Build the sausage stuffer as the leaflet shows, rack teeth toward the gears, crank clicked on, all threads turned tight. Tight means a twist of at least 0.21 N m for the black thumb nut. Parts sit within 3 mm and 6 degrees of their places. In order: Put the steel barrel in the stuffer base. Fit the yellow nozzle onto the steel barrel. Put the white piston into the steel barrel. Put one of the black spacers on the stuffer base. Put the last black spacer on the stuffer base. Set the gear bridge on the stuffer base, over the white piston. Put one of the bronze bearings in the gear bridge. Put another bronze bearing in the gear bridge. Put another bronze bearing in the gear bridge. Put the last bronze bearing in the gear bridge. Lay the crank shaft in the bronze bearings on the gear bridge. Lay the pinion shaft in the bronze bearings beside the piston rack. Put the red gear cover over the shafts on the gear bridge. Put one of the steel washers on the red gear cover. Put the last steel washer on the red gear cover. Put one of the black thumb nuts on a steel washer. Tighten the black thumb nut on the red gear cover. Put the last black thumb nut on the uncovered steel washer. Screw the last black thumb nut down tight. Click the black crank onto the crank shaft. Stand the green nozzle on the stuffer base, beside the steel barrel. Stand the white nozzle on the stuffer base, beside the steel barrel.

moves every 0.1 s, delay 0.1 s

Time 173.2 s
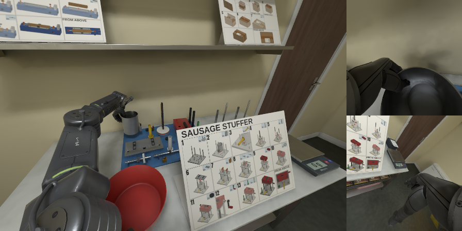C529 R623572264500600500568500573081t513490603i518589604m503590605r489590602l476588586e609538171 L416605428524596511584485449000t514464603i518455605m503455605r489462601l477459592e424556334 E543529

L545444504501508498500
L555455499499514498500
L564468494497518498500
L569480489496521498500
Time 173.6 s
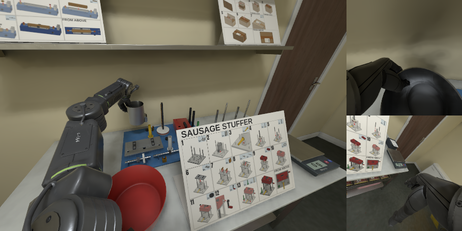C529 R622572264500600500568500573081t513490603i518589604m503590605r489590602l476588586e609538171 L429587431526596512580485442000t513464603i518455605m503455605r489462601l477459592e429550336 E543529

L571486486495523497500
L571489483495524497500
L571489481494525497500e514493504
L570487478495525497500e514490504
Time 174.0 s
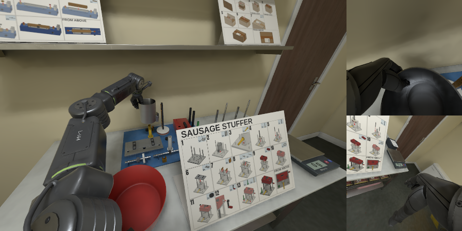C529 R622572264500600500568500573081t513490603i518589604m503590605r489590602l476588586e609538171 L451583428528596501564482426000t513464603i518455605m503455605r489462601l477459592e431548337 E543529

L569485476497524496500e512490503
L568483472500523497500e508491502
L567484470502521498500e507492501
L567492469504520501500
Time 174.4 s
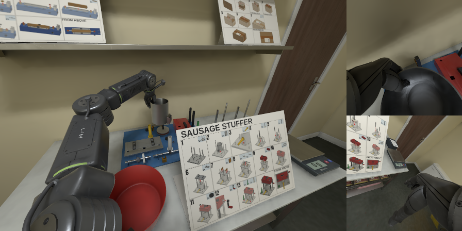C529 R622572264500600500568500573081t513490603i518589604m503590605r489590602l476588586e608538171 L473579421529595490542478412000t513464603i518454605m503455605r489462601l477459592e434545338 E543529

L568503471505518504500
L570510474503515504500
L570513478501512504500
L571510479499509502500
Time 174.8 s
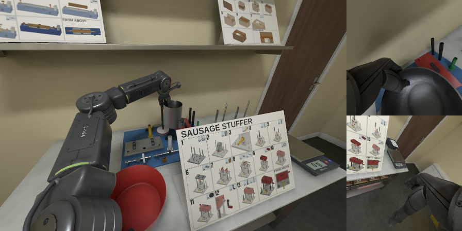C529 R622572264500600500568500573081t513490603i518589604m503590605r489590602l476588586e609538171 L495579412523597490524485404000t513464603i518455605m503455605r489462602l477459592e438544339 E543529

L571506480499506500500e548492509
L571502479498504499500e552490506
L571498479498503498500e556485502
L571495479499501497500e558486499
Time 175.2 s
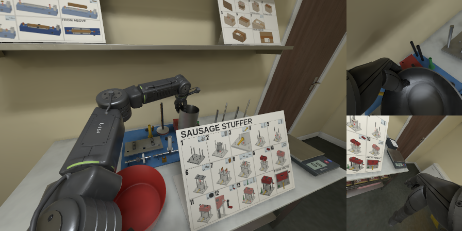C529 R622572264500600500568500573081t513490603i518589604m503590605r489590602l476588586e608538171 L518583406520597488516485402000t513464603i518455605m503455605r489462601l477459592e452542342 E543529

L569492480500500496500e557490497
L561492481e552494495
R499499499 L550493484500500497500
L532495489
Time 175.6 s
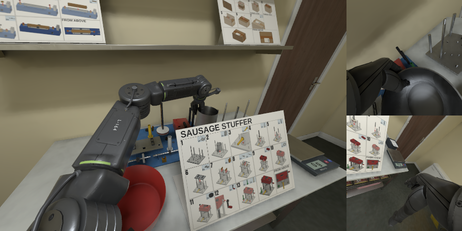C529 R622572264500600500568500573081t513490603i518589604m503590605r489590602l476588586e608538171 L540582400522597488515484402000t513464603i518455605m503455605r489462601l477459592e469538341 E543529

L516496494
hold
hold
Lt504462472i498526485m501516491r501502499
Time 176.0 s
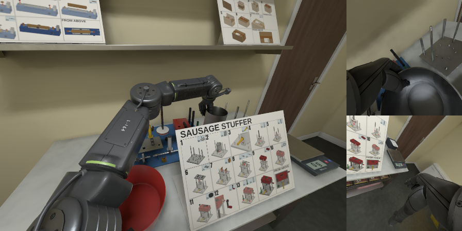C529 R622572264500600500568500573081t513490603i518589604m503590605r489590602l476588586e608538171 L549581398523597488515485402000t513464603i518455605m503455605r489462601l477459592e476538340 E543529

hold
hold
L498497498i498525485r501505498
L497497498498500500500
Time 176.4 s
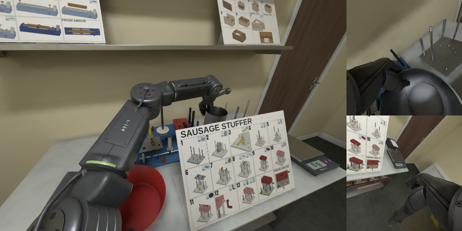C529 R622572264500600500568500573081t513490603i518589604m503590605r489590602l476588586e608538171 L549581398523597488514485402000t513464603i518455605m504454606r490461602l477459592e476538340 E543529

hold
Lr501502499
hold
hold
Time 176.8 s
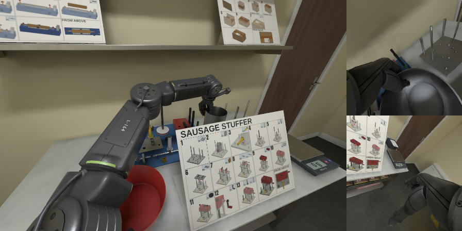C529 R622572264500600500568500573081t513490603i518589604m503590605r489590602l476588586e608538171 L549581398523597487514484402000t513464603i518455605m504454606r489462602l477459592e476538340 E543529

R499498498 L498496498r501504498
R499494498e501495502 L498492498e502495500
R499487499e501488502 L498485499e502488500
R499480499e501480502 L498478499e502481500
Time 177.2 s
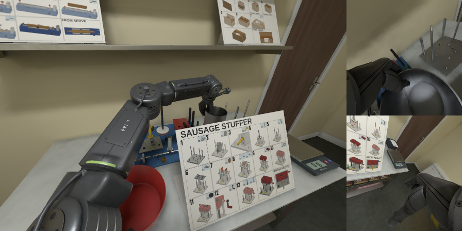C529 R622572264500600500568500573081t513490603i518589604m503590605r489590602l476588586e608538171 L549581398523597487515484402000t513464603i518455605m504454606r490461602l477459592e476538340 E543529

R499473499e500473502 L498471499e503475500
R499467498e500469502 L498465498e503471499
R499463498e500467503 L499461498e503469499
R499463498e500467503 L499461498e504469499
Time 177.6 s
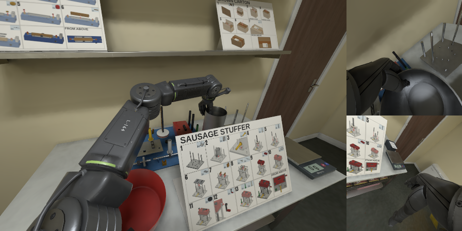C529 R622572264500600500568500573081t513490603i518589604m503590605r489590602l476588586e608538171 L548581398523597487515484402000t513464603i518455605m504454606r490461602l477459592e476538340 E543529

R499466499e500468503 L499464498e503470499
R499469499e500469503 L498467498r501505497e503471499
R499472499e500472502 L498470499e503473500
R498472499e501472502 L498470499e503473500
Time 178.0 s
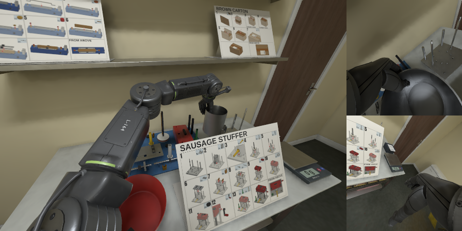C529 R622571264500600500568500573081t513490603i518589604m503590605r489590602l476588586e608537171 L549579398523597487515484402000t513464603i518455605m504454606r490461602l477459592e476537340 E543529

R498472499e501471502 L499470499e503473500
R499470499e501470502 L499468498e503471500
R499469498e500469502 L499467498e503471500
R499468498e500469502 L498466498e503470499
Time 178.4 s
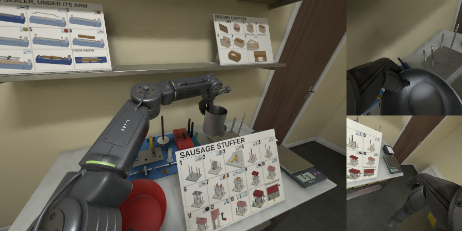C529 R622571264500600500568500573081t513490603i518589604m503590605r489590602l476588586e608538171 L549580398523597487515484402000t513464603i518455605m504454606r490461602l477459592e476537340 E543529

R499469498e500470502 L498467498e503472499
R499471499e500471502 L498469498e503473500
R499473499e501472502 L498470498e503473500
R499476499e501472502 L499474498e502474500
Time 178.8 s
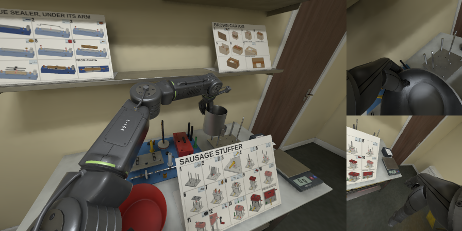C529 R622570264500600500568500573081t513490603i518589604m503590605r489590602l476588586e608537171 L549579398523597487515484402000t513464603i518455605m504454606r490461602l477459592e476537340 E543529

R499481498e501476501 L499479498e502478501
R499487498 L498486498
hold
L498495499
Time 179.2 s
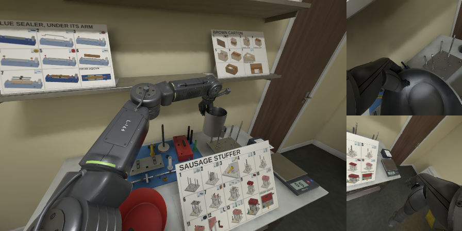C529 R622573264500600500568500573081t513490603i518589604m503590605r489590602l476588586e608538171 L549581398523597487515484402000t513464603i518455605m504454606r490461602l477459592e476538340 E543529

hold
hold
hold
hold
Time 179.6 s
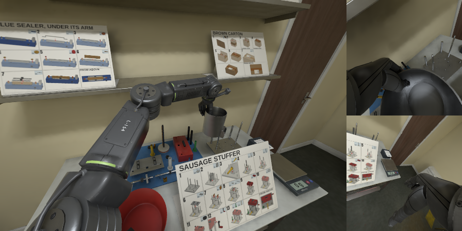C529 R622573264500600500568500573081t513490603i518589604m503590605r489590602l476588586e608538170 L548581398523597487515484402000t513464603i518455605m504454606r490461602l477459592e476538340 E543529

B503497500
B511491501
B522484503
B531477504
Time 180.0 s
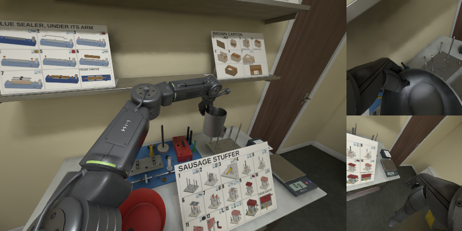C529 R623572264500600500568500573081t513490603i518589604m503590605r489590602l476588586e609538171 L549581398523596487514484402000t513464603i518455605m504454606r490461602l477459592e477538340 E543529

Lt504463473m500517490r501506497 B539470505
B545465506
Lr501504498 B549463506
Lr502502499 B549463506
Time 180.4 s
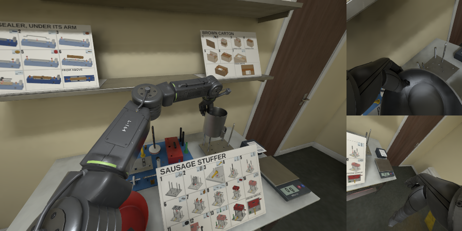C529 R623573264499600500568501573081t513490603i518589604m503590605r489590602l476588586e605538170 L549582398523597487514484402000t513464604i518455605m504455606r489462601l477459592e474538339 E543529

B548464506
B544466506
Li498524486r501506496 B538470505
B531476504
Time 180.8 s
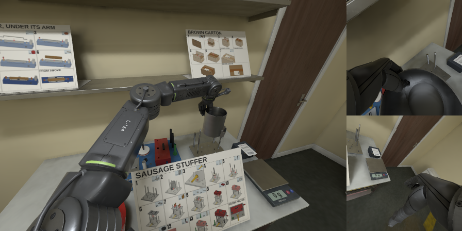C529 R622573264499600500568501573081t513490603i518589604m503590605r489590602l476588586e604538170 L548581398523597487515484402000t513464604i518455605m504455606r490461602l477459592e472538339 E543529

B522484503
L494496498 B511492502
Lr502504498 B506496501
B510493501
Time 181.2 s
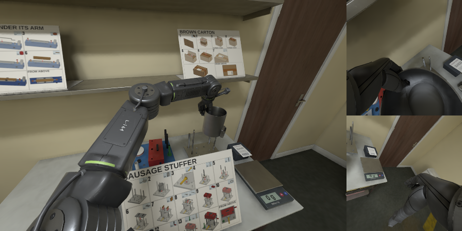C529 R621573263499600500568501573081t513490603i518589604m503590605r489590602l476588586e605538170 L547581398522597487515484402000t513464604i518455605m504455605r489462601l477459592e472538340 E543529

B519487502
B529481503
B537475504
B544470505
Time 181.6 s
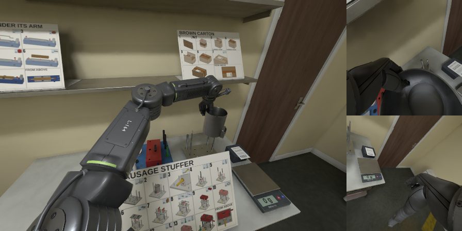C529 R623572264500600500568500573081t513490603i518589604m503590605r489590602l476588586e608538171 L550581398523596487514484402000t513464604i518455605m504455606r490461602l477459592e477539340 E543529

B548468506
B549468506
B548468506
B546469506
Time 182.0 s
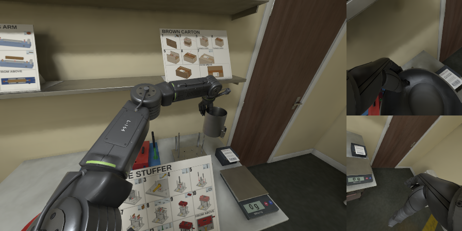C529 R622573264499600500568501573081t513490603i518589604m503590605r489590602l476588586e604538170 L548581398523597487515484402000t513464604i518455605m504455606r490461602l477459592e472538339 E543529

B542472505
B535477504
B526482503
B517489502
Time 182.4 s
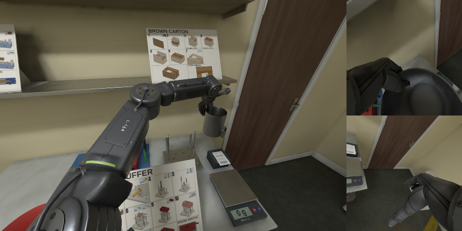C529 R622573264499600500568501573081t513490603i518589604m503590605r489590602l476588586e604538170 L548582398522597487515484402000t513464604i518455605m504455605r490461601l477459592e472538339 E543529

B508495501
B506496500
R495498499 B512492501
B523487503
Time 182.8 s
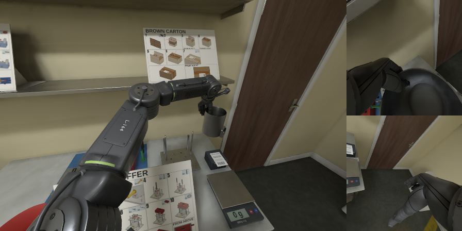C529 R622572264500600500568500573081t513490603i518589604m503590605r489590602l476588586e608538170 L548581398523596488515484402000t513464604i518455605m504455605r490461602l477459592e475538340 E543529

B532481504
B540476504
B545473505
Lm501517489r500504497 B549471506
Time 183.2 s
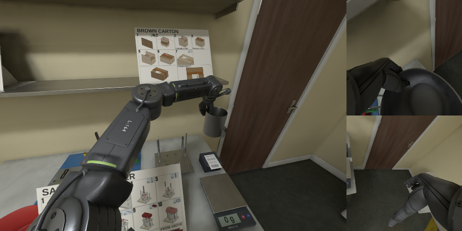C529 R623573264499600500568501573081t513490603i518589604m503590605r489590602l476588586e606538170 L549582398523597487514484402000t513464604i518455605m504455606r490461602l477459592e474538339 E543529

B550470506
B549471506
B546473505
B541475505
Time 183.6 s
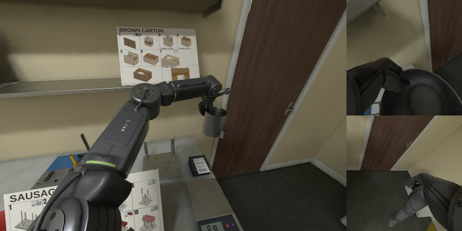C529 R622573264500600500568500573081t513490603i518589604m503590605r489590602l476588586e605538169 L548581398523597487515484402000t512464603i518455605m503455605r489462601l477459592e473538339 E543529

B535479504
B527484503
B517490502
B507495501
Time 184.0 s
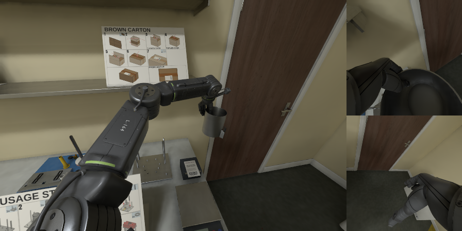C529 R621573263499600500568501573081t513490603i518589604m503590605r489590602l476588586e605538169 L548581397522597487515484402000t512464603i518455605m503455605r489462601l477459592e472538339 E543529

hold
hold
hold
hold
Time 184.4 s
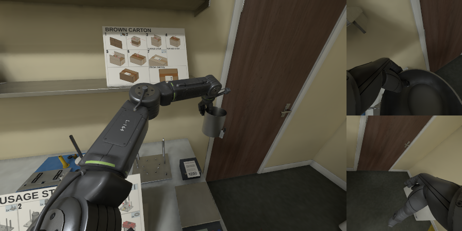C529 R622572264500600500568500573081t513490603i518589604m503590605r489590602l476588586e609538170 L548581398523597488514484402000t512464603i518455605m503455605r489462601l477459592e476538340 E543529

Lr501503499
hold
hold
hold
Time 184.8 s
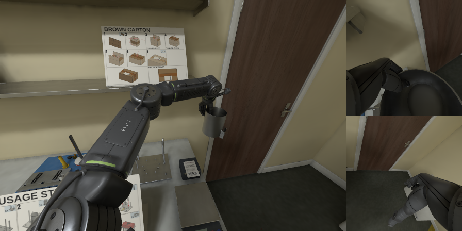C529 R622573264499600500568501573081t513490603i518589604m503590605r489590602l476588586e607538170 L548581398523597487515484402000t512464603i518455605m503455605r489461601l477459592e475538340 E543529

hold
hold
hold
L490501499500504499500
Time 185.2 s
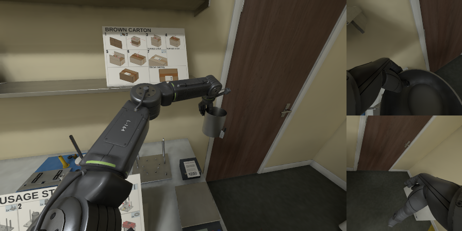C529 R622572264500600500568500573081t513490603i518589604m503590605r489590602l476588586e608538171 L549581398523597487515484402000t512464603i518455605m503455605r489461601l477459592e476538340 E543529

L478505498502509498500
L464514494502515497500
L454524488501519497500
L454535480497520497500
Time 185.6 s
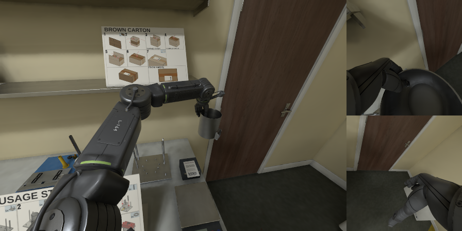C529 R622573264499600500568500573081t513490603i518589604m503590605r489590602l476588586e608538171 L542584397523597488504486401000t512464603i518455605m503455605r490462601l477459592e467539341 E543529

L458543473493519497500e445522500
L465548470488518498500e459522499
L468547471485518499500
L461538479487520500500
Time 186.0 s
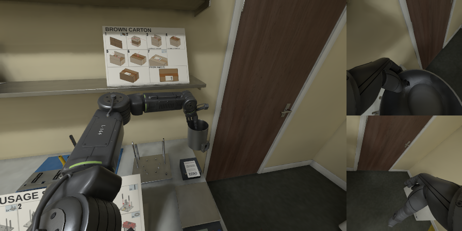C529 R622572264500600500568500573081t513490603i518589604m503590605r489590602l476588586e609538171 L529599389522595477483480403000t512464603i518455605m503455605r489461601l477459592e449546342 E543529

L450526488490521500500
L438515497494522500500
L431509502497521499500
L429507506498520498500
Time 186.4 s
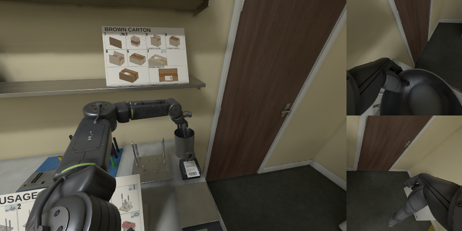C529 R622572264500600500568500573081t513490603i518589604m503590605r489590602l476588586e608538171 L513608386515592464462472412000t512464603i518455605m503455605r489461601l477459592e436552340 E543529

L429508509499518498500
L432511512499517498500
L434515515498516499500
L436520518498515499500
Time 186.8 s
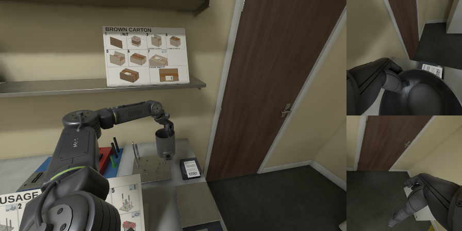C529 R622572264500600500568500573081t513490603i518589604m503590605r489590602l476588586e609538171 L491612389509592461444473422000t512464603i518455605m503455605r489461601l477459592e423558334 E543529

L439526520499513499500
L445534521500511499500e506506504
L453541522501509499500e516507510
L465549522502506500500e526512514
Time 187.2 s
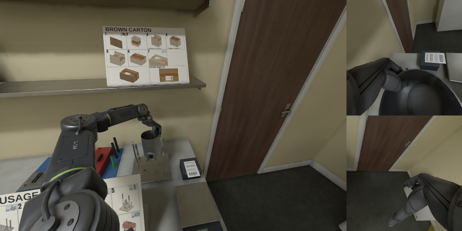C529 R622572264500600500568500573081t513490603i518589604m503590605r489590602l476588586e609538171 L472622396506591460433474431000t512464603i518455605m503455605r489461601l477459592e421561332 E543529

L477556521503503501500e533519516
L489562518505500501500e535526515
L498564513506498501500e533533511
L504558508506497502500t506462473m502518488e528536507
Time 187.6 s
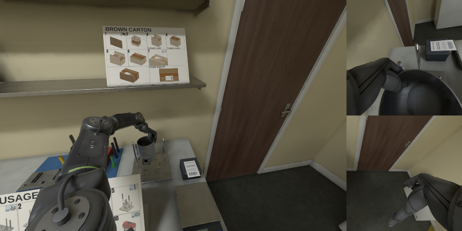C529 R622572264500600500568500573081t513490603i518589604m503590605r489590602l476588586e609538171 L464640403505593463430477432000t512464603i518455605m503455605r489461601l477459592e429566337 E543529

L506548503505496502500
L505531500
L503515498
hold
